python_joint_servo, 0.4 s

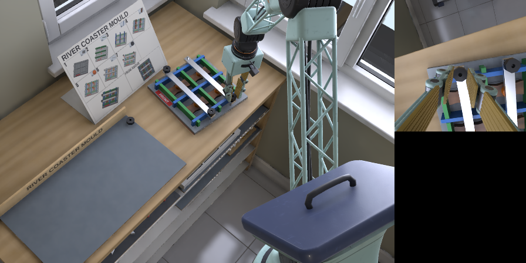R joints 39 40 110 0 30 166, 595 -459 894, 0 0 -100, 43 90 0, 29. Torso joints 121. Camera 72 567 2289, 30 -47 -83, -76 -65 9
arm.servo_j([0.682, 0.702, 1.915, -0.003, 0.526, 2.906])
arm.gripper.move(0.029)
torso.move(0.121)

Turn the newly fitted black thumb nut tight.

arm.gripper.move(0.044)
